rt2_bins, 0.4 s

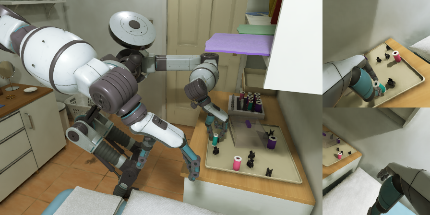R 472 -684 290, 0 0 -100, 100 0 0, 119, tips 21 -14 152, 30 130 154, 6 130 155. L 636 -189 88, 1 0 -100, -100 2 -1, 6, tips 22 -38 153, 24 -77 155, 9 -53 85. Base. Camera 551 -1133 701, -18 87 -45, 98 20 0

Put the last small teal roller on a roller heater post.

0 128 128 128 128 128 128 0 128 128 128 128 128 128 128 128 128 145 175 175 129 128 153 255 128 128 128 128 128 128 128 128 125 128 128 128
